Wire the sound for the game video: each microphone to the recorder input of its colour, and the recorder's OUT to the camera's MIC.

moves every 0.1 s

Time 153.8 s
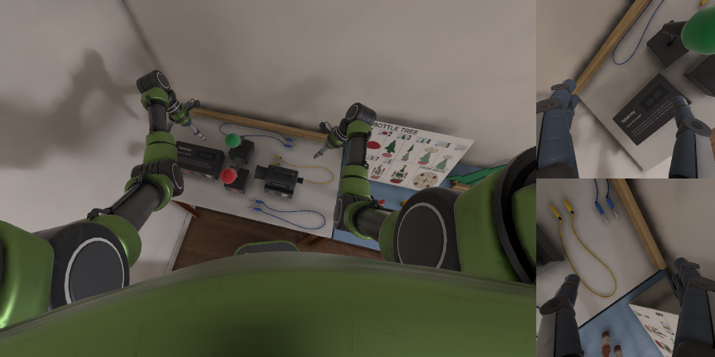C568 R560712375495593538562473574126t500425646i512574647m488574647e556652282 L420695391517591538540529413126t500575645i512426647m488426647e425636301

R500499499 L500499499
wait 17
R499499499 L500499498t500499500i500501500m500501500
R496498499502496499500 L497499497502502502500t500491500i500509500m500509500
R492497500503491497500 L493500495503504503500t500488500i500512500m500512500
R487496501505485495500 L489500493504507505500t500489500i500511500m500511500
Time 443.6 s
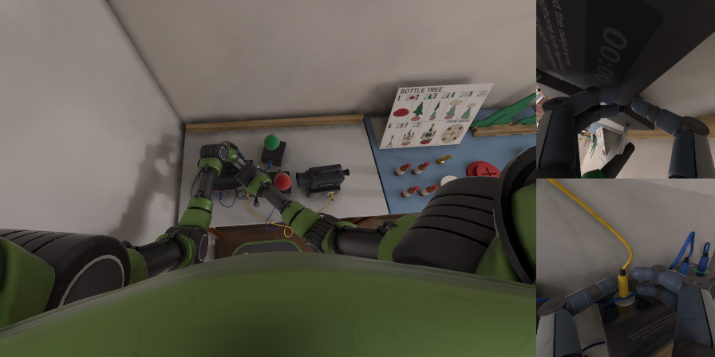C568 R471740324457590494411457487017t500483629i512515631m488519631e537655268 L470730363553585503463521590014t500516630i512485631m488485631e441655263

Rt500505500i500495500m500495500
Rt500499500i500495500m500495500
Ri500495500m500495500 Lt500514506
Ri500495500m500495500
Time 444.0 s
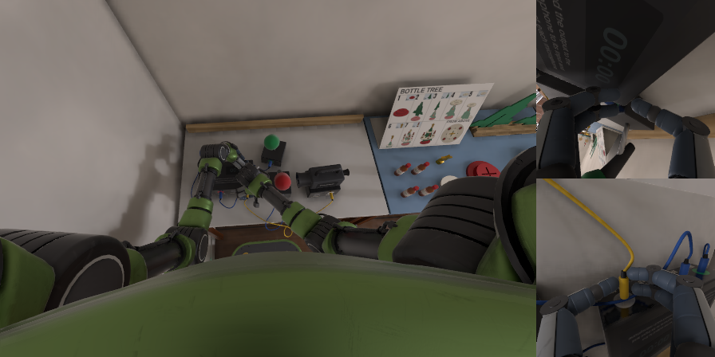C568 R471741324457590494411457487011t500483629i512510631m488514631e537655267 L470730363553585502463521590014t500516629i512485631m488485631e441655263

Ri500495500m500495500
Ri500495500m500495500 Lt500514507
Ri500494500m500495500
Ri500494499m500495500
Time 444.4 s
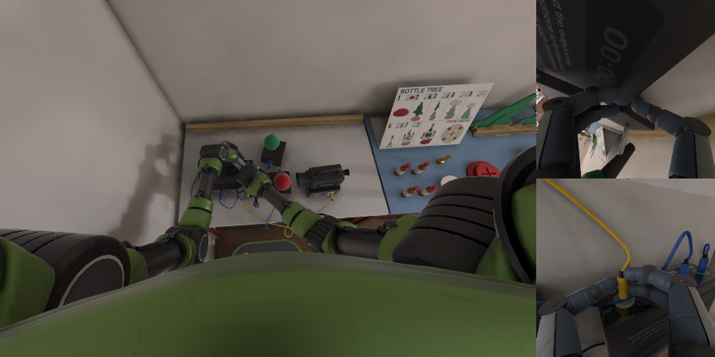C568 R471741324457590494411457487008t500482630i512506632m488509631e537655267 L470730363553585502463521590014t500516629i512485631m488485631e441655263

Ri500499499m500495500
Rt500507496i500494496m500496497
Rt500516491i500488492m500490493
Rt500522484i500482487m500484488 Lt500514508
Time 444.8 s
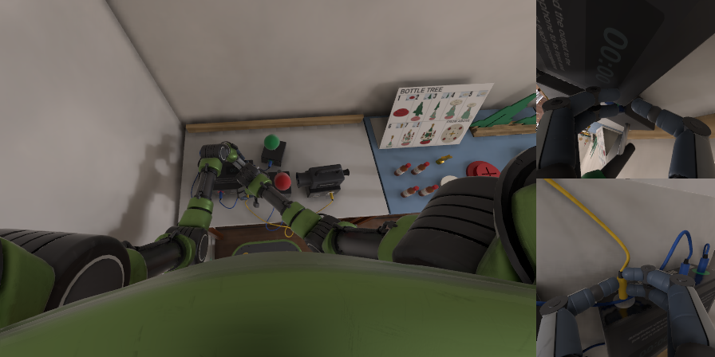C568 R471741324458590494411457487004t500485628i512505631m488507630e537655267 L470730363553585502463521590014t500516629i512485631m488485631e441655263

Rt500521484i500482487
Rt500520485
Rt500518487
Rt500514492i500484489m500486490
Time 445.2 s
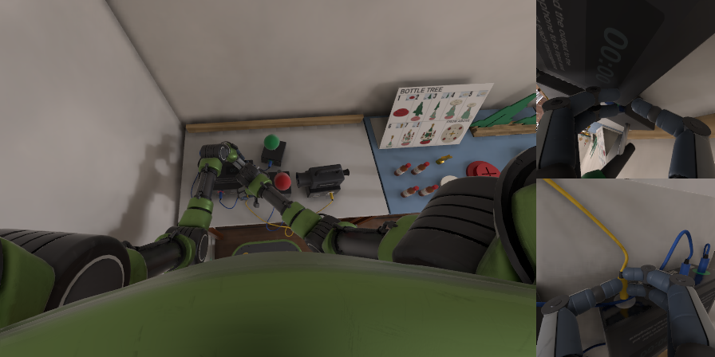C568 R471741324457590494411457488001t500488625i512505631m488507631e537655267 L470730363553585502463521590014t500516629i512485631m488485631e441655263

Rt500512494i500486491m500487492
Rt500510496i500487492m500489493
Rt500508497i500489493m500491494
R500500502t500505499i500491494m500493495
R499500503t500503500i500493495m500495496 L503511495
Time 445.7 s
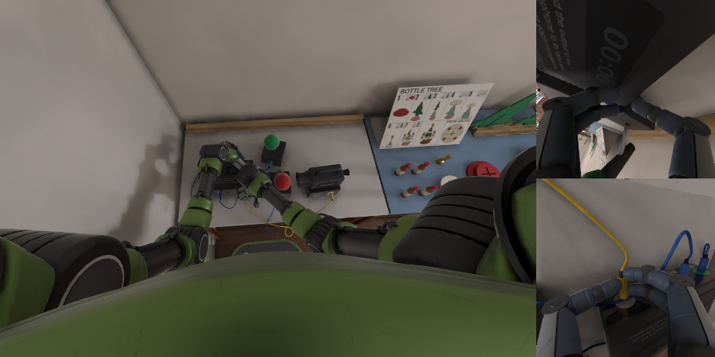C568 R471740324457590494411457488002t500487626i512505632m488507631e537655267 L470730363553585503463521590014t500516629i512485631m488485631e441655263

R499500505t500501501i500495496m500497497
R499500507t500501501i500495497m500497498 L503511494t500514508
R499500509
R499500511500500500500 L503512493
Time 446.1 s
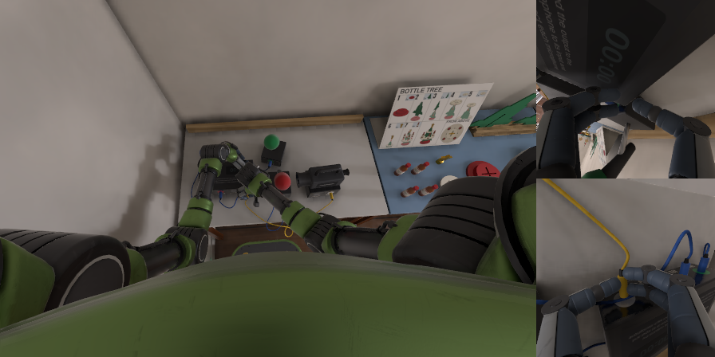C568 R471740324458590494410457488003t500486628i512505632m488508631e537655268 L469730363553585503463520591015t500517630i512485631m488485631e441655263

R499500512
R498500514 L503513493t500512507
hold
Lt500510507
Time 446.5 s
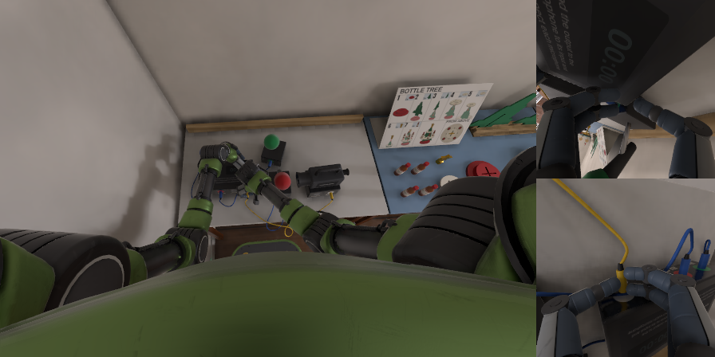C568 R471740326458590494410457488004t500485628i512506632m488507631e536655270 L470730363553585503463520591017t500519631i512485631m488485631e441656263

hold
Lt500509506
hold
Lt500508505
R499501505 L503513495t500507505
R499500501500500500500
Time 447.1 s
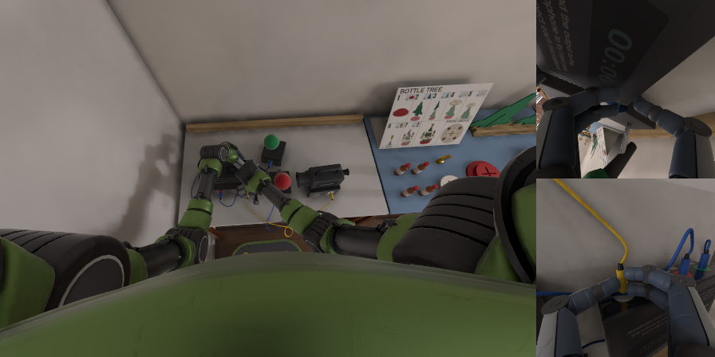C568 R471740326458591494410458488004t500485628i512506632m488507631e536655270 L470730363553585503463520591017t500518631i512485631m488485631e441656263

R500499500t500501500i500497497m500499499 L503512496t500506505
Rt500497500i500505498m500506499 L503511496
R500500499500501500500t500495501i500512499m500511500
R499501497500503500500t500494501i500513499m500512500
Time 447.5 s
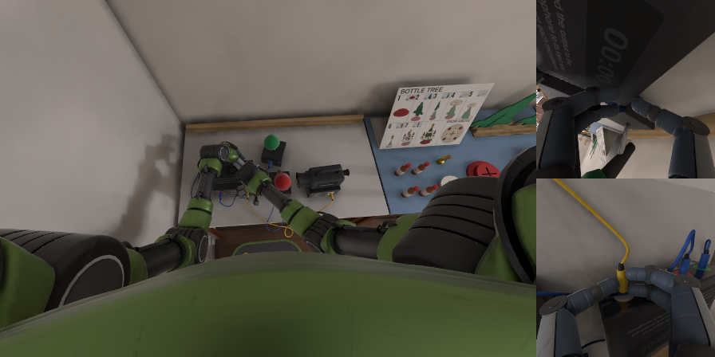C568 R471740325458591494410458488010t500483629i512511631m488511630e536655268 L469730362553585503463520591014t500516630i512485631m488485631e441655262

R499501495500505500500m500512501 Lt500508505
R500501493500506500500m500509501
Rm500503500
Rm500499500
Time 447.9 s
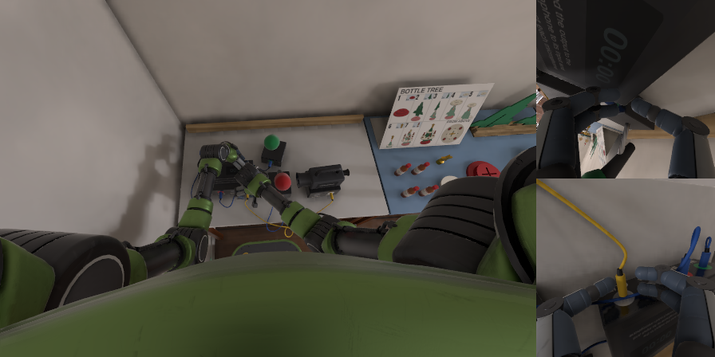C568 R471740324458591496410458493025t500479629i512520631m488522631e537655267 L470730362553585503463521590014t500516630i512485631m488485631e441655262

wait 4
Lt500508505
R501501499
hold
hold
R501500500 Lt500508505
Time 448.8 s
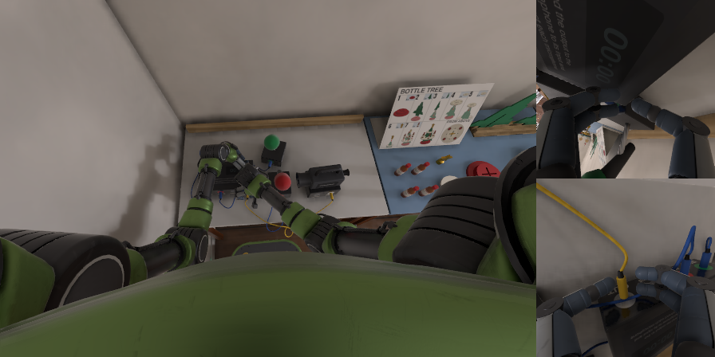C568 R471740323458591497410458494024t500479629i512520631m488520630e537655267 L470730362553585503463521590014t500516630i512485631m488485631e441655262

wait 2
R501500501
R501500503t500504500i500496500m500496500
Rt500505500i500495500m500495500
Rt500505500i500495500m500495500
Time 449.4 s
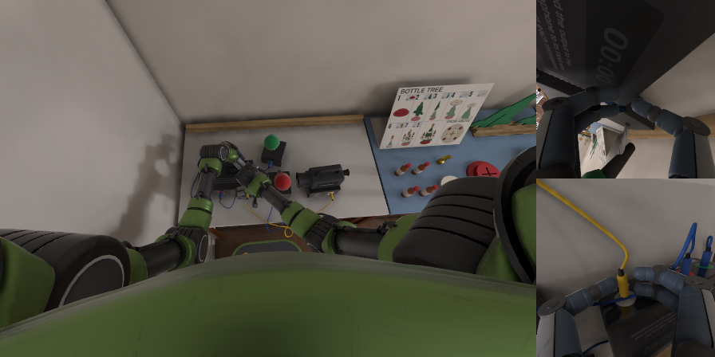C568 R471741324458591497410458493017t500482629i512517631m488517631e537655267 L470730362553585503463521590014t500516630i512485631m488485631e441655262

Rt500505500i500495500m500495500 Lt500508505
Rt500499500i500495500m500495500
Rt500499500i500495500m500495500
Ri500495500m500495500
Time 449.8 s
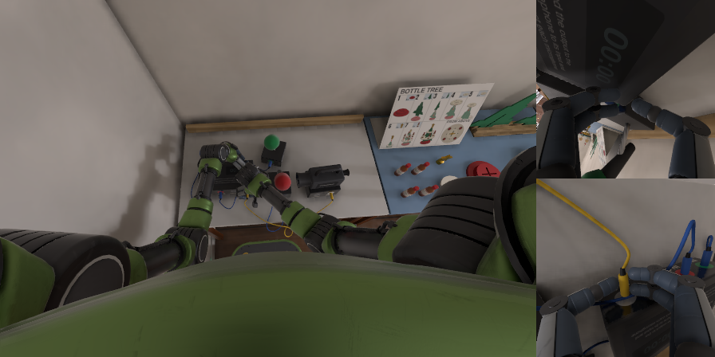C568 R471741324458591497410458493011t500483630i512512631m488512631e537655267 L470730362553585503463521590014t500516629i512485631m488485631e441655262

Ri500495500m500495500
Ri500495500m500495500
Ri500498500m500500499
Rt500509495i500494496m500494496
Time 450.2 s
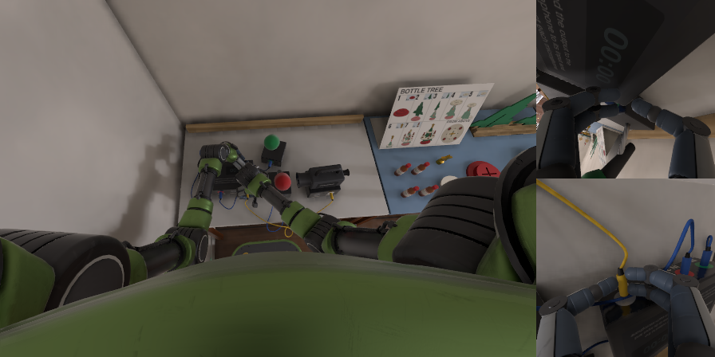C568 R471740324458591497410458493008t500483630i512508631m488509631e537655267 L470730362553585503463521590014t500516629i512485631m488485631e441655262

Rt500518489i500488492m500487492
Rt500523483i500484488m500483489
Ri500484489
Rt500519485
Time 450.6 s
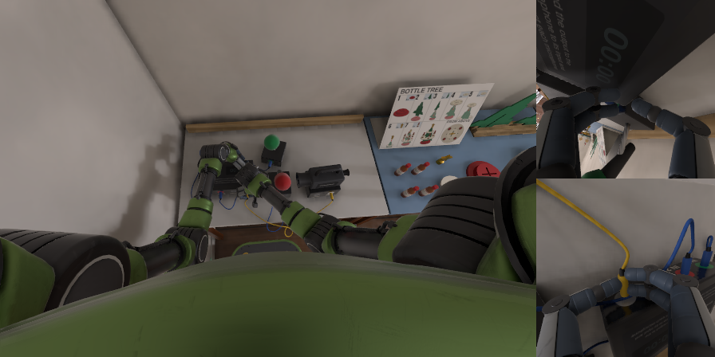C568 R471741324458591497410458493003t500487627i512507630m488508630e537655267 L470730362553585503463521590014t500516629i512485631m488485631e441655262

Rt500516489i500486491m500486491
Rt500513492i500488493m500488493
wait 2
L503510495
hold
L503511495
